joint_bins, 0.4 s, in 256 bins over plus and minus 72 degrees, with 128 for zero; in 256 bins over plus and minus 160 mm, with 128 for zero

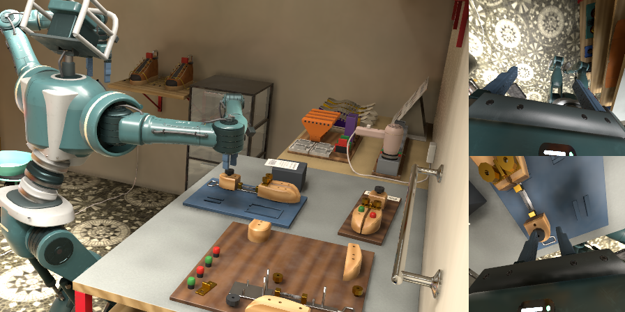R joints 91 55 -87 103 -89 94 123, 461 -268 112, 1 -1 -100, -97 -25 -1, 36. L joints 0 126 32 118 -44 95 -139, 301 289 316, 0 0 -100, 0 -100 0, 110. Torso joints 317. Base. Camera -756 -1481 728, 68 66 -32, 72 -69 7

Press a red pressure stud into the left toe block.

127 164 132 153 131 130 138 84 128 128 128 128 128 128 128 255 128 128 128 128
